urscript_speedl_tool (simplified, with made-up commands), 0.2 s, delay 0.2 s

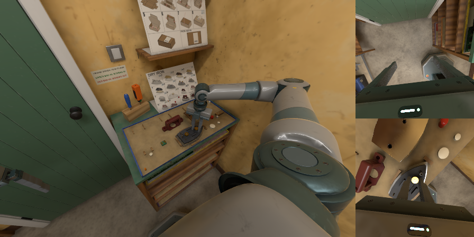R 115 561 482, 0 100 0, 89 0 -45, 28. L -533 479 90, 0 100 0, 83 0 56, 128. Base. Head -34 44. Camera 621, 0 70 71, 100 0 0

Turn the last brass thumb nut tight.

right: speedl(in_tool([0.000, -0.007, -0.001, 0.00, -0.01, 1.69]), a=5)
right: rq_move(210)
left: speedl(in_tool([0.000, 0.000, 0.000, 0.00, 0.00, 0.00]), a=5)
left: rq_move(0)
set_base([0.000, 0.000, 0.00])
set_head([0.00, 0.00])
